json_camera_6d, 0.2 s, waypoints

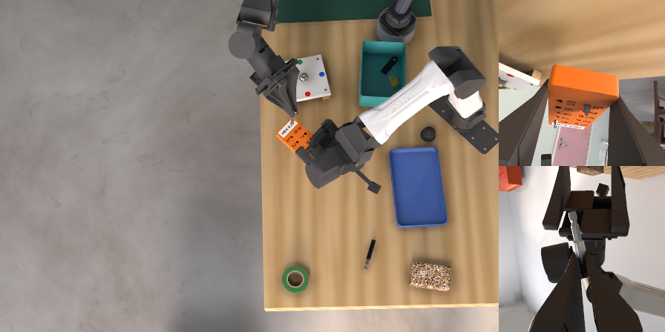R 96 -121 1550, 61 79 1, 75 -58 32, 9. L 176 -13 1644, -37 -14 92, -68 71 -16, 59. Camera 1627, -7 -35 -93
{"right": {"position": [0.096, -0.121, 1.550], "rotation": [-0.265, 0.188, 0.946, 0.747, -0.580, 0.324], "gripper": 0.009}, "left": {"position": [0.176, -0.013, 1.644], "rotation": [0.630, 0.687, 0.361, -0.683, 0.712, -0.162], "gripper": 0.059}}

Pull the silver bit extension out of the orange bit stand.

{"right": {"position": [0.110, -0.150, 1.579], "rotation": [-0.082, 0.278, 0.957, 0.715, -0.653, 0.250], "gripper": 0.000}, "left": {"position": [0.220, 0.102, 1.626], "rotation": [0.402, 0.898, 0.179, -0.900, 0.423, -0.101], "gripper": 0.049}}
